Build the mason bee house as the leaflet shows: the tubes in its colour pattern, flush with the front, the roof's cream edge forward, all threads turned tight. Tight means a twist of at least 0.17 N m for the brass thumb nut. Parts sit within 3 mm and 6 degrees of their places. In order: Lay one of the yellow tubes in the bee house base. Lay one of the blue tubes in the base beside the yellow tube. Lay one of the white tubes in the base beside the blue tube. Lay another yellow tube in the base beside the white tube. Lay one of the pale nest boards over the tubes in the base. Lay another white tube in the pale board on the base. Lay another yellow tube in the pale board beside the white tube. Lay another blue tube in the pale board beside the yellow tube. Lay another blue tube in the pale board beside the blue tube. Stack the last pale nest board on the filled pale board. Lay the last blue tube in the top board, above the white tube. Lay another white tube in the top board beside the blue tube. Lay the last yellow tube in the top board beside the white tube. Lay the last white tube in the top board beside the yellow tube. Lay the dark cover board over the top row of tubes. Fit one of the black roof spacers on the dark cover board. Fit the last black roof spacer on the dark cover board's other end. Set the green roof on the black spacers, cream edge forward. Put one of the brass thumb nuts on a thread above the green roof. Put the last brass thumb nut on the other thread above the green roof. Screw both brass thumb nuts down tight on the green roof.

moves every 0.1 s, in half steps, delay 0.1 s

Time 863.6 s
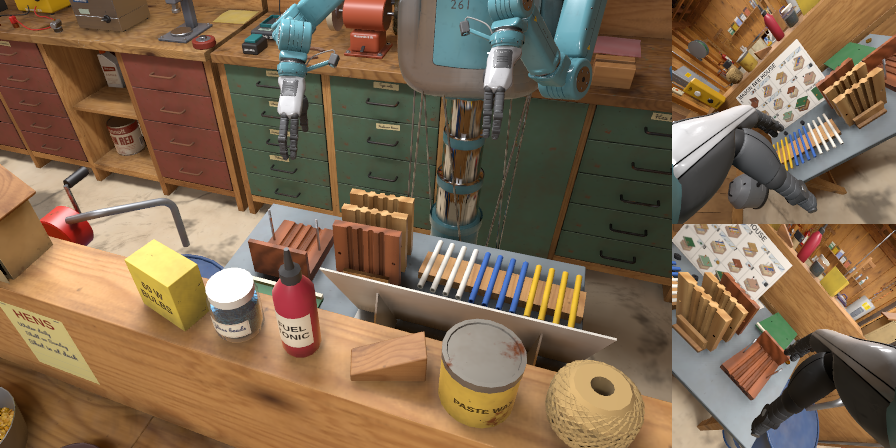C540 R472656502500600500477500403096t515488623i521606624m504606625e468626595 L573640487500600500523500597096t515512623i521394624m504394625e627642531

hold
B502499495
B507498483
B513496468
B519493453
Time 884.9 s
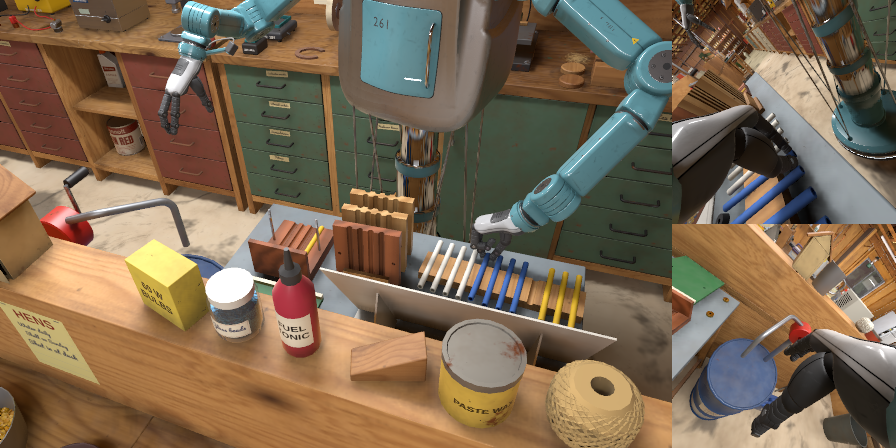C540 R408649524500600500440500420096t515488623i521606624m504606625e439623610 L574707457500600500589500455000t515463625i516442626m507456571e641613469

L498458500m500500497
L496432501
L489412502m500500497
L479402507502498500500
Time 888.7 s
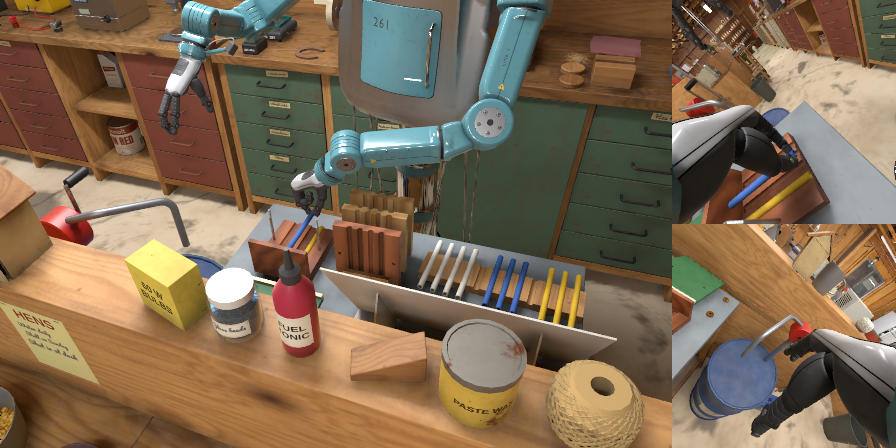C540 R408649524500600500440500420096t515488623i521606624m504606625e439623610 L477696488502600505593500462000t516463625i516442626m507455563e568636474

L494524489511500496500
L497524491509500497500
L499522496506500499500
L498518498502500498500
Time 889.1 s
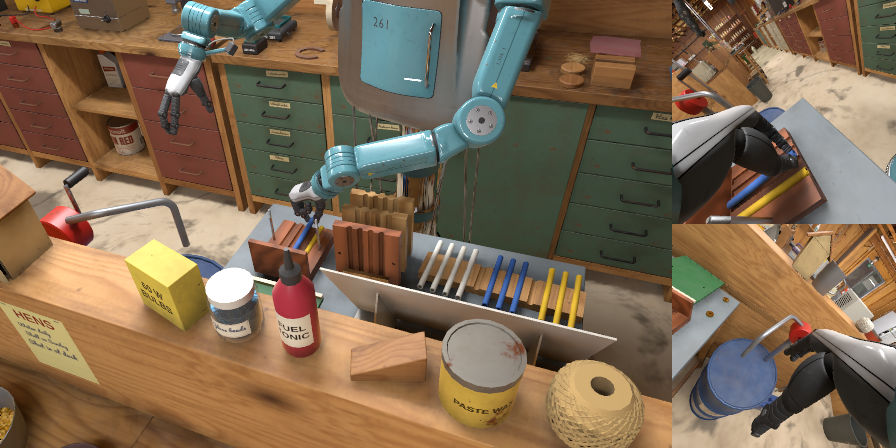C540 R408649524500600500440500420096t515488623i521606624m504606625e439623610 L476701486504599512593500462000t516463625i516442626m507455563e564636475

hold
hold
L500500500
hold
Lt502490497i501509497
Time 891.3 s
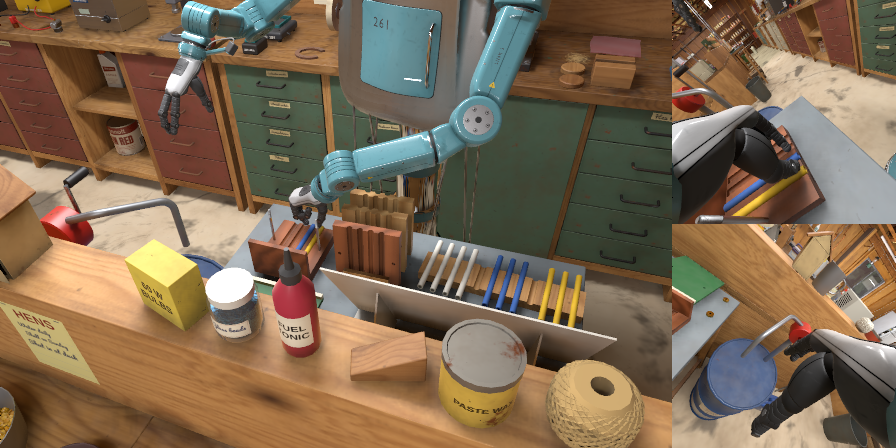C540 R408649524500600500440500420096t515488623i521606624m504606625e439623610 L476702486505599512593500462007t516470624i516438626m507457569e563636476

L504466501t500493498i500509497m500500502
L523452506t501490497i502511497m500500497
L547450510t500501501i500497501m500500501
L574470517498502502500t500499500i500498500m500500501
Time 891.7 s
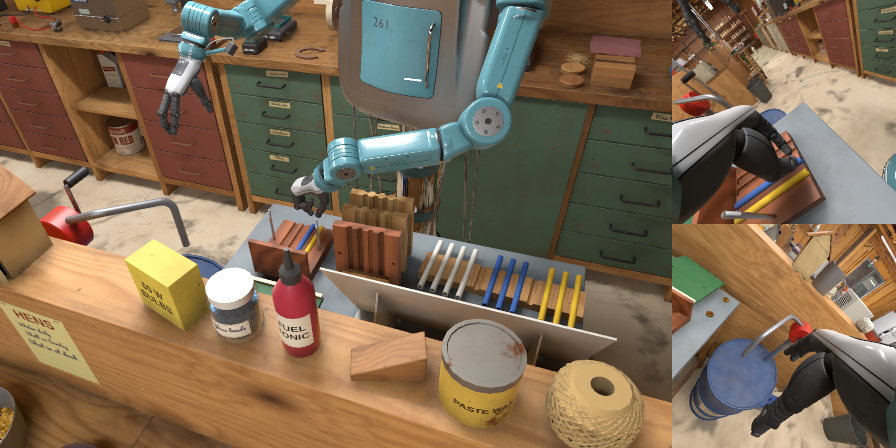C540 R408649524500600500440500420096t515488623i521606624m504606625e439623610 L481693487505599511593500462000t516462622i517447623m506457571e571636471

L594494522t499506502i498492502m500500502e594510482
L601508525498502500500m500500502
L601510525498502500500i499496502
L602510521498502502500m500500501
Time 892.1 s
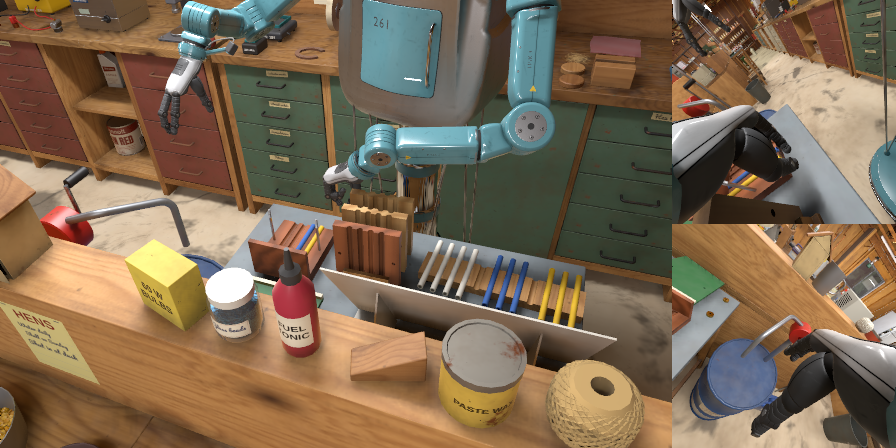C540 R408649524500600500440500420096t515488623i521606624m504606625e440623610 L501693492504600509592500461004t515467624i516439625m506457574e592638469

L603510513498502502500
L604510499498504502500
L600510484496504501500
L595512467496502501500
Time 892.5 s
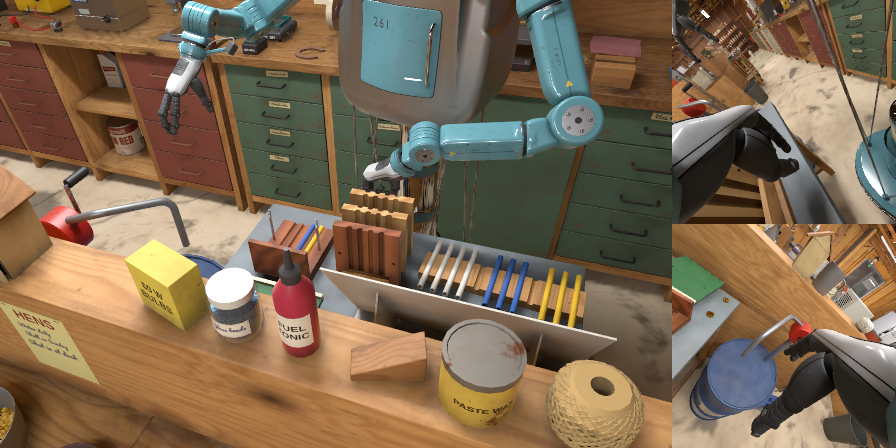C540 R408649524500600500440500420096t515488623i521606624m504606625e440623610 L523695492502600506591501459005t515468624i515438626m506457574e613633468

L589514454496502501500
L581512441496504501500
L573512431496504501500
L563512428496502501500
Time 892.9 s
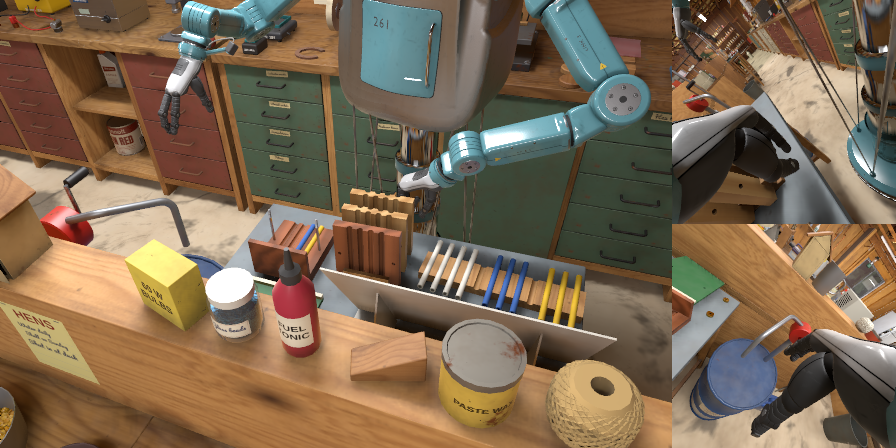C540 R408649524500600500440500420096t515488623i521606624m504606625e440623610 L541698480500600502590501457005t515468624i515439626m506457574e627622465

L550510431496502499500
L535506447
L522504465498500502500
L511504484
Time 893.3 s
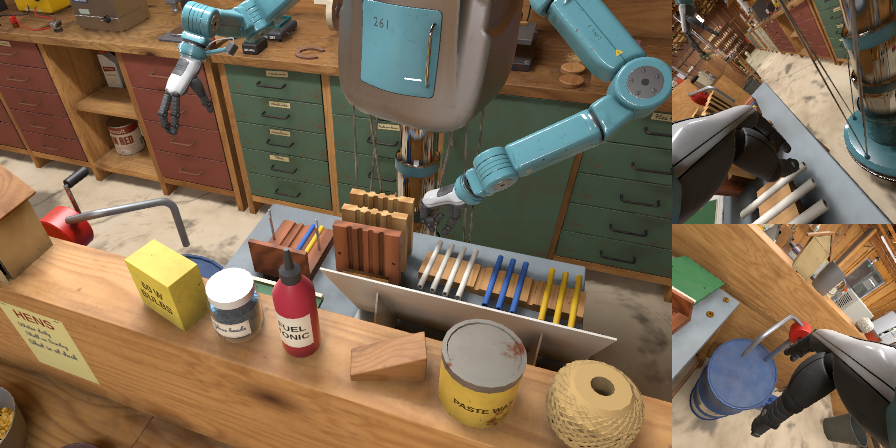C540 R408649524500600500440500420096t515488623i521606624m504606625e439623610 L549699469500600500590500456005t515468624i515439626m506457574e632616463

hold
hold
hold
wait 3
L500510502
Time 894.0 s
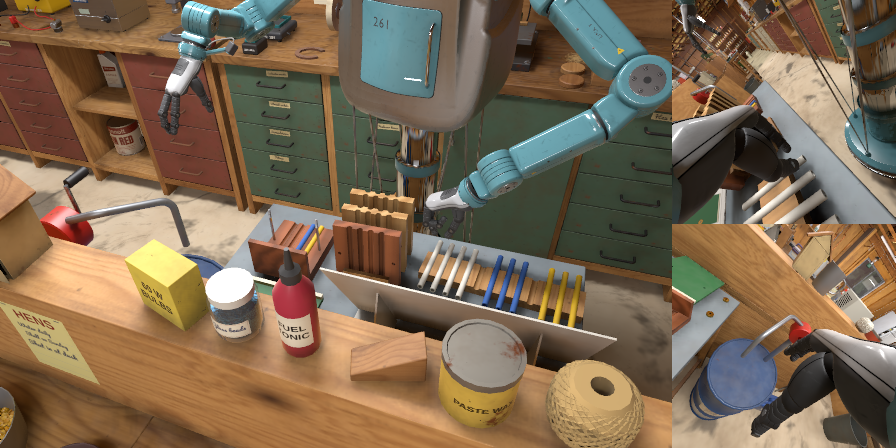C540 R408649524500600500440500420096t515488623i521606624m504606625e439623610 L550700468500600500590500457005t515468624i515439626m506457574e632616464

L500522502
L500528502
L500526500
L500522500
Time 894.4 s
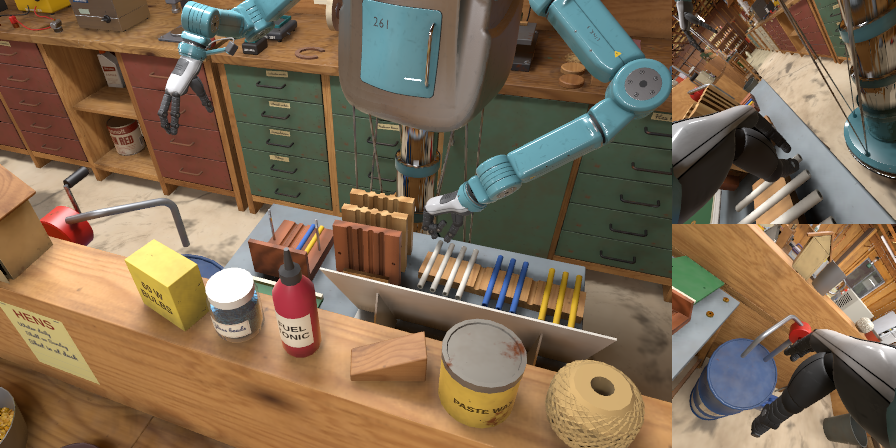C540 R408649524500600500440500420096t515488623i521606624m504606625e439623610 L550704469500600500590500457005t515468624i515439626m506457574e630619464

L500520498500502500500t500497500i500504500
L500512500t500495500i501506500
L500504500500502500500i501506500
L500500500t500499500i500503499
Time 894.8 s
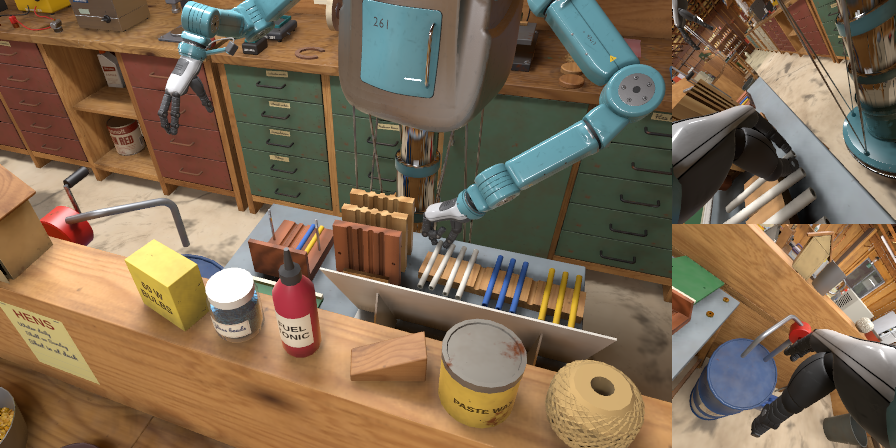C540 R408649524500600500440500420096t515488623i521606624m504606625e439623610 L550707468499600500590501456002t515466624i516441626m506457574e629621465

Lt501496498i501506497m500500499
Lt501491497i501510496m500500497
Lt502487496i502512496
Lt501488496m500500497
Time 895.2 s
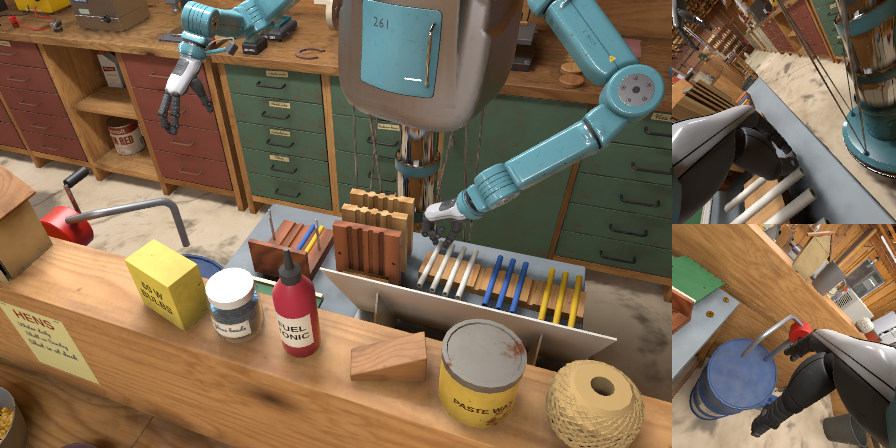C540 R408649524500600500440500420096t515488623i521606624m504606625e439623610 L550707468500600500589500455001t515465624i516443625m506456573e629621465

L500496500m500500497
L500480500m500500497
L500458500m500500497
L500432500
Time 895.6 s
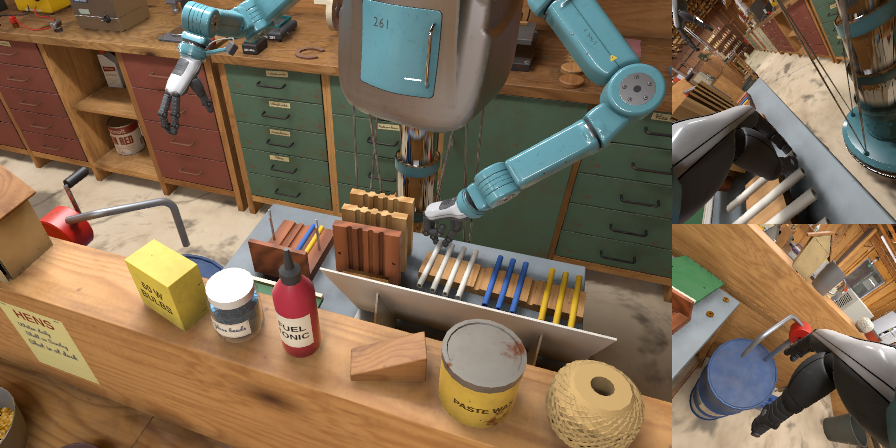C540 R408649524500600500440500420096t515488623i521606624m504606625e439623610 L550704468500600500589500455000t515465624i516443626m506456569e631618464

L500410498m500500497
L500398500
L498394500
L488394500m500500497
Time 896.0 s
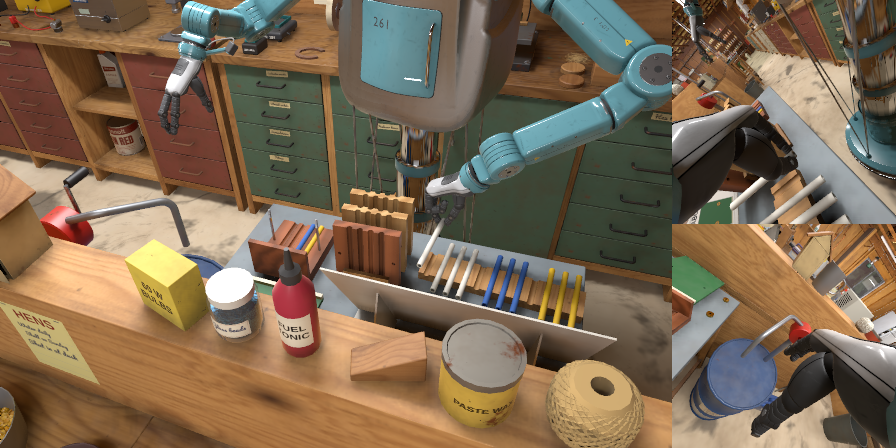C540 R408649524500600500440500420096t515488623i521606624m504606625e439623610 L550685468500600500590500455000t515464624i516443626m507456566e636607461

L474396500
L449410500502498498500
L427430498m500499498
L407456498
